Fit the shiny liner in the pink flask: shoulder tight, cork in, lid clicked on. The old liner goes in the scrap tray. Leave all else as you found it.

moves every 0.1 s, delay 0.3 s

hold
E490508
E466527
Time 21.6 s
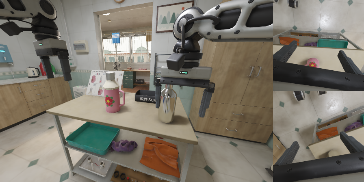C517 R531533312500600500409500542110e576491258 L424513336500600500409500541110e405482270 E525518

E440548
E428559
E438551
hold
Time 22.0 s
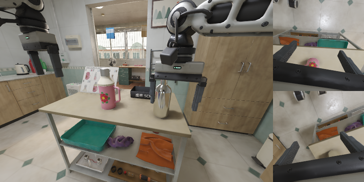C519 R527532314500600500407500537110e575490261 L419512332500600500407500537110e404481266 E523520

hold
hold
hold
hold
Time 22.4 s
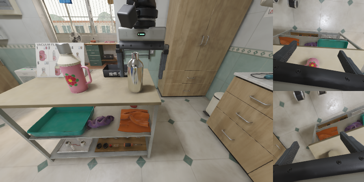C532 R503527319500600500401500511110e563485281 L394507309500600500401500511110e397476240 E507532

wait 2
R500499500 L500499500
R500493500e500493500 L500493500e500493500
R500486500e500485500 L500486500e500485500
R500479500e500480500 L500479500e500480500
R500475500e499478499 L500475500e501478501
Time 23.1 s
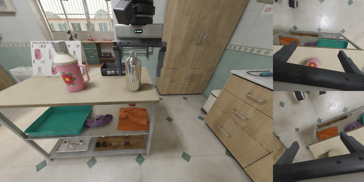C533 R501526319500600500400500509110e562485283 L393507307500600500400500509110e396476239 E506533

R500474500e498478499 L500474500e502478501
R500478500e499480500 L500478500e501479501
R500481500e500480500 L500481500e500480500
R500481500e500480500 L500481500e500480500
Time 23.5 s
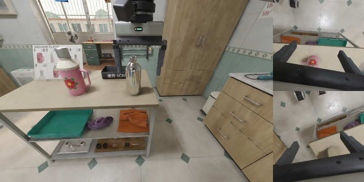C533 R501525319500600500400500509110e561485282 L393505307500600500400500509110e397476239 E506533

R500480500e500480500 L500480500e500480500
R500480500e500480500 L500480500e500480500
R500481500e500480500 L500481500e499480500
R500485500e502481501 L500485500e498481498
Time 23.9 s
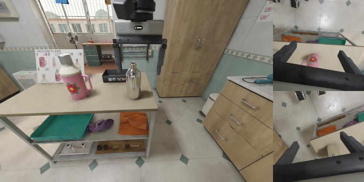C533 R501525319500600500400500509110e561484282 L393505307500600500400500509110e397475239 E506533

R500491500e502486501 L500491500e497487498
Le498495499
hold
R500500500
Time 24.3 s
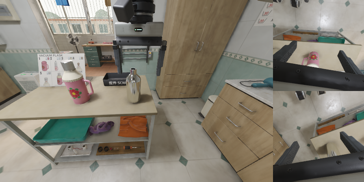C533 R501526319500600500400500509110e561484283 L393506307500600500400500509110e397475239 E506533

hold
hold
B500500502
B500500508
B500500517
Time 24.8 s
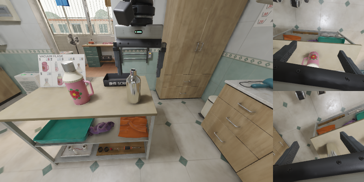C533 R501527319500600500400500509110e562484283 L393507307500600500400500509110e396476239 E506533

B500500526
L499500499 B500500534
R499500500 B500500542
B500500550
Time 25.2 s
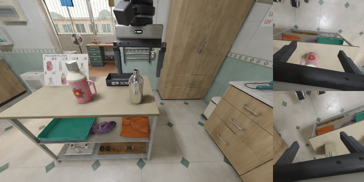C533 R501527319500600500400500509110e562484283 L393507307500600500400500509110e396476239 E506533

B500500557
B500500562
L499500499 B500500567
B500500572
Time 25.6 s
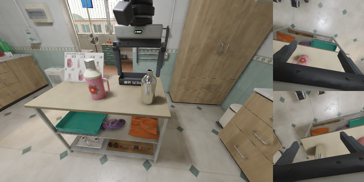C533 R501527319500600500400500509110e563484281 L392507306500600500400500509110e397476241 E506533

B500500576
B500500578
B500500579
R499500500 B500500580
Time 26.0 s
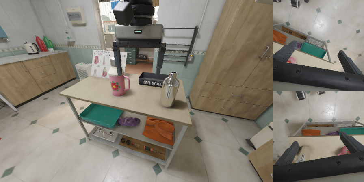C533 R501527319500600500400500509110e563484281 L392507306500600500400500509110e397476241 E506533

B500500580
B500500579
B500500576
B500500572
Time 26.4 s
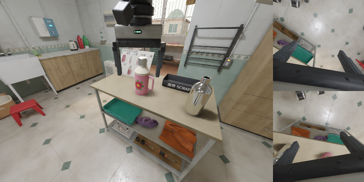C533 R500527319500600500400500509110e561484283 L392507306500600500400500509110e396476238 E506533

B500500568
R501500500 B500500563
B500500558
B500500551
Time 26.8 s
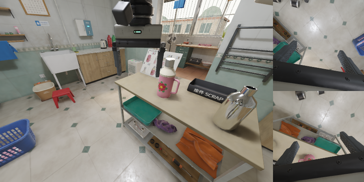C533 R500527319500600500400500509110e563484281 L392507306500600500400500509110e396476241 E506533

L501500500 B500500543
L501500501 B500500535
R501500500 B500500527
B500500519
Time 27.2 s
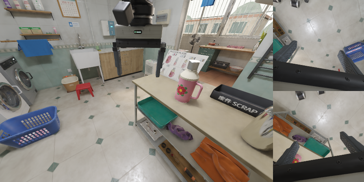C533 R501527319500600500400500509110e563484282 L392507306500600500400500509110e396476240 E506533

B500500510
R501500500 L501500501 B503500503
B512500499
L501500501 B524500499
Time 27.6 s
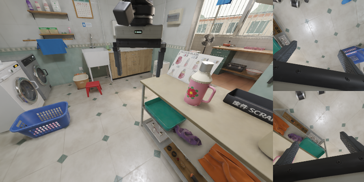C533 R501527319500600500400500509110e562484283 L392507306500600500400500509110e396476238 E506533

B536500500
B546500501
R500500501 B554500501
B560500501
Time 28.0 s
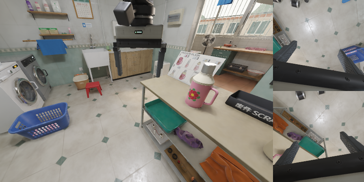C533 R501527319500600500400500509110e562484281 L393507307500600500400500509110e396476237 E506533

B563500500
B563500500
B560500501
B554500501
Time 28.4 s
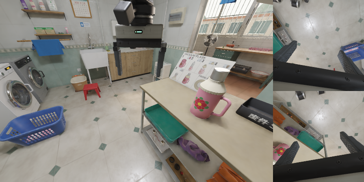C533 R501527319500600500400500509110e561484279 L393507307500600500400500509110e396476235 E506533

B547500500
B538500500
B527500500
B515500500
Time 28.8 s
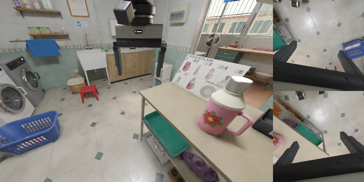C533 R501527319500600500400500509110e561484280 L393507307500600500400500509110e396476236 E506533

B504500498
B500500492
B501500483
B503500473
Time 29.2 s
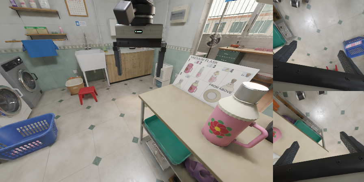C533 R501527319500600500400500509110e562484282 L393507307500600500400500509110e396476238 E506533

R501501501 L501501502 B504500463
R501500500 L501500501 B505500455
B506500447
B507500440
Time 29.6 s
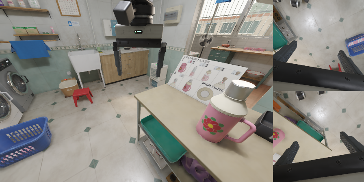C533 R501527319500600500400500509110e561484283 L393507307500600500400500509110e396476237 E506533

R501500500 B508500434
B508499430
L501500501 B508499426
B508499423
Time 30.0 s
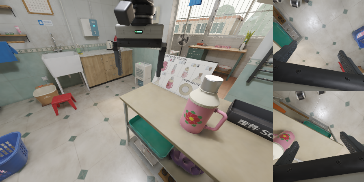C533 R501527319500600500400500509110e562484283 L393507307500600500400500509110e396476239 E506533

B508500421
B508500421
B508499422
B508499424
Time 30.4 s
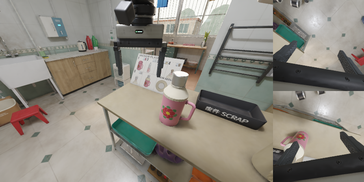C533 R501527319500600500400500509110e560484284 L393507307500600500400500509110e396476235 E506533

B507499427
R500500500 B507500432
B507500438
L499500499 B506500444
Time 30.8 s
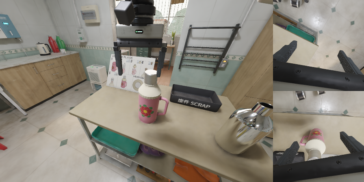C533 R501527319500600500400500509110e562484283 L393507307500600500400500509110e396476239 E506533

B505499452
B504500460
R499500500 B503500468
B502500478
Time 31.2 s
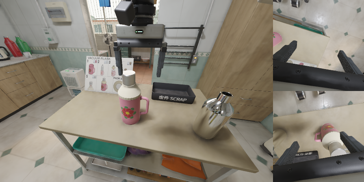C533 R501527319500600500400500509110e562484282 L393507307500600500400500509110e396476239 E506533

B501500488
R499500499 L499500499
hold
hold
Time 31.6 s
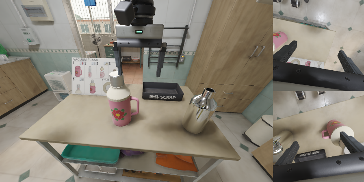C533 R501527319500600500400500509110e562484283 L393507307500600500400500509110e396476238 E506533

hold
hold
hold
L498501499500501499500
L497501497501503498500
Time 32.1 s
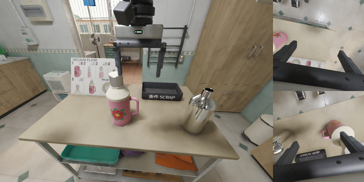C533 R501527319500600500400500509110e562484283 L393507307500600500400500509110e396476239 E506533

L495502495502504498500e495504492
L494504493502506497500e495504490
L493505492502507496500e493507489
L492506491503509495500e490510488
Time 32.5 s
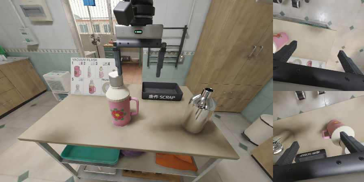C533 R501527319500600500400500509110e562484283 L392507306502600501401502512110e395477238 E506533

L492507490504511495500e489513486
L492510489505513494500e488515485
L493512489506515493500e487517485
L494513490506516493500e486520485
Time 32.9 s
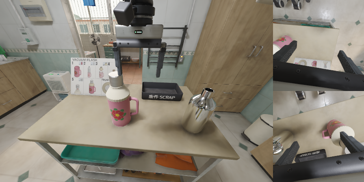C533 R501527319500600500400500509110e562484283 L389509303508600504403507522110e392480233 E506533

L496515492507518492500e485522487
L499517493509521492500e485525488
L502518495511523492500e486527489
L506518497512524492500e486529492
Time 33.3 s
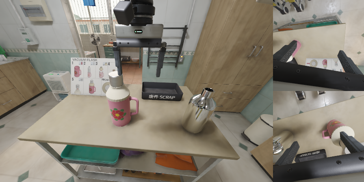C533 R501527319500600500400500509110e562484283 L386514298519598510411513544110e386488226 E506533

L510518499513526493500e486530496
L514517502515528493500e487531499
L518516505516530494500e488532503
L522514506518531494500e489532507
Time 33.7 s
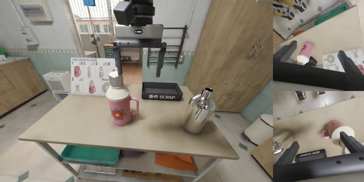C533 R501527319500600500400500509110e562484283 L387523296538591517438512577110e380500221 E506533

L526512508519532495500e491530510
L529509509520532496500e492528516
L531506510521532497500e493527520
L533504511521533497500e495522524
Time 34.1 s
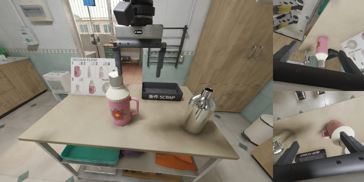C533 R501527319500600500400500509110e562484283 L395529297553583519474495596110e374514222 E506533

L533504512519532499500e496519530
L533504515517531501500e499514536
L532504518516530502500e502507540
L531504520513528505500e506504546
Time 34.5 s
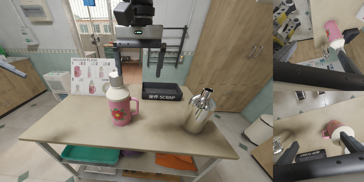C533 R501527319500600500400500509110e562484283 L408533302565575514522464591110e371526231 E506533

Re499499500 L530503521511525508500e509496547
L529502521509523510500e513488543
L527499520509522512500e516481542
L524497519508519514500e518478537
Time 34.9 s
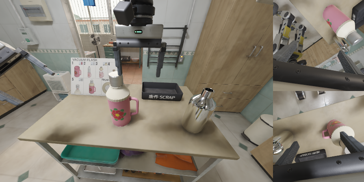C533 R501527319500600500400500509110e562485283 L424535311564577499563447557110e372530249 E506533

L520496516507517514500e519478532
L518495514507515514500e520475527
L515493512507513515500e519474520
L512492511507512515500e519474516
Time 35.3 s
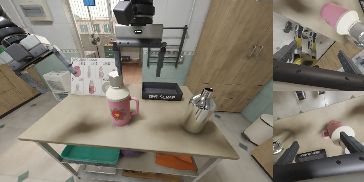C533 R501527319500600500400500509110e562484283 L435534320546588491586457527110e378522267 E506533

L509491510506510514500e518475512
L508491508505508512500e517477509
L506491506505507511500e515480507
L504491505504506510500e514483505
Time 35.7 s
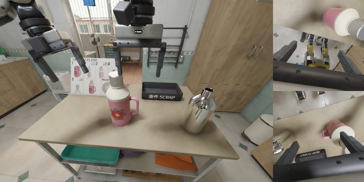C533 R501527319500600500400500509110e562484283 L441531324526596492596474507110e387511278 E506533

L503492505503504509500e512485503
L502494504503503507500e509488502
L501496502502502505500e506492501
L500498501501501503500e503496500
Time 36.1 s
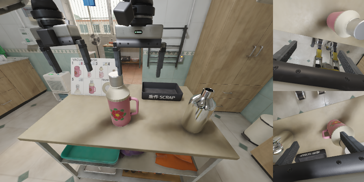C533 R501527319500600500400500509110e562484283 L444527328506600498600493494110e394502281 E506533

hold
L500499500
hold
hold
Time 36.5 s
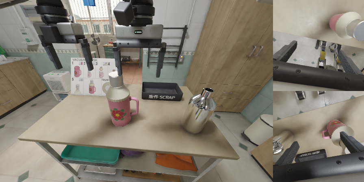C533 R501527319500600500400500509110e562484283 L444525329500600500600500491110e397498282 E506533

R500507501498506505460 L508501503500501500475e505495501
R500513501496512510460 L514503505e510490502
R502515502496514512460 L517503507500500500500e511492504
R501515502496514512460 L516503507e511495506
R500515502495513512500 L516503507
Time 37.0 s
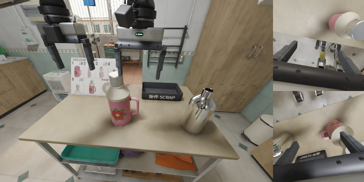C533 R501529319495600498401495516095e564485283 L446526330500600500600500490092e398497282 E506533

R500514502495513512500 L516503507
R500514502496514512500 L517503507
R500514502496514511500 L517503506
R501514502496514511500 L516503506
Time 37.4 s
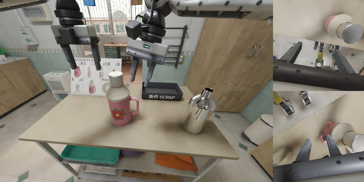C533 R501536320476597494409480537040e573490285 L453527333500600500600500490085e403494285 E506533

R501514503496514512500 L516503507
R501514503496513512500 L516503507
R501514503495513512500 L516503506
R501514503495514512500 L516503506
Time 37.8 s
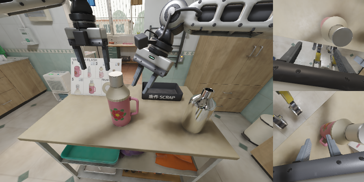C533 R501542321458591495424468557040e583495285 L460528336500600500600500491085e409493289 E506533

R501513504496514511500 L516503507e514497505
R501513504496513511500 L516503507
R501513504496513512500 L516502506
R502514504496514512500e516511492 L516503507
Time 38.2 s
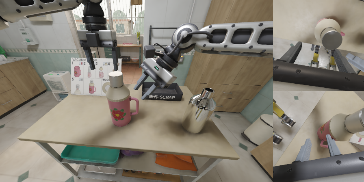C533 R501547322444583499442461571040e593502283 L467529338500600500600500490085e415493292 E506533

R502513504496514512500 L515503506
R502513504496514512500 L509502503
R502513504495513511500 L503500501
R502513504495513511500
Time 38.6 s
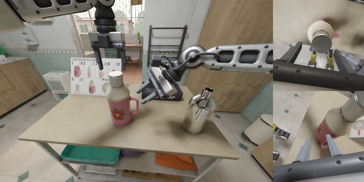C533 R502553324431572507465458584040e600508281 L474530341500600500600500491085e422493295 E506533

R503514504496514512500 L500500500
R503513504496514512500
R503513505496513511500 L500500500
R503513505496513511500
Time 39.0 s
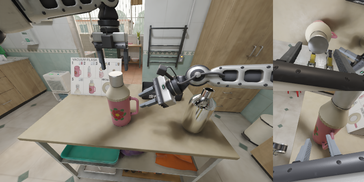C533 R503560326421558519494461592040e606513278 L476531342500600500600500490085e424493296 E506533

R503513505496514512500
R503513505496514512500
R504513504496514511500
R504513505496514511500
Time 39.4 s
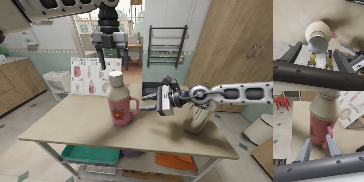C533 R504566328417545533520469593040e608516276 L476531342500600500600500490085e424493296 E506533

R504513505496514512500
R505514505495514512500
R505514505495513511500e502526503
R504514505496513511500e505532501
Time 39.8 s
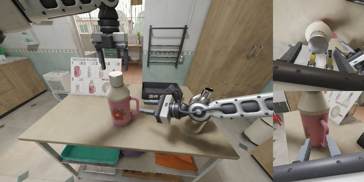C533 R506571330419533548544481587040e607516277 L476531342500600500600500490085e424493296 E506533

R505513505497513511500
R503507503498508507500
R501502501
hold
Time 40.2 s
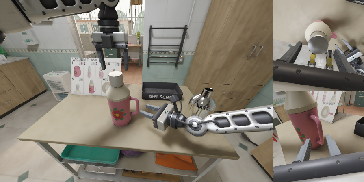C533 R508578333425523563564496577040e607526279 L476531342500600500600500490085e424493296 E506533

hold
R492502507 L500510500
R484504514 L500521500
R480506517 L499527501500500499500e491508502
R480506518500501500500 L499526501e493507502
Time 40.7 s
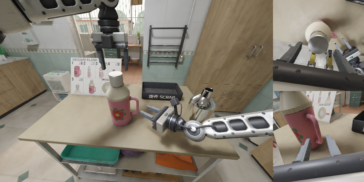C533 R508579333427521566567500574040e607530279 L476531342500600500600500490085e424493296 E506533

R482505516 L500523500e495508503
R486504513 L500519500e496507503
R493502507 L500511500
hold
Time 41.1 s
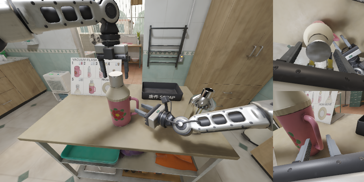C533 R502581339428521566567500574040e599532286 L476540342500600500600500491085e421496297 E506533

R500500500
R500500500500500500460 L500499500500500500460
hold
hold
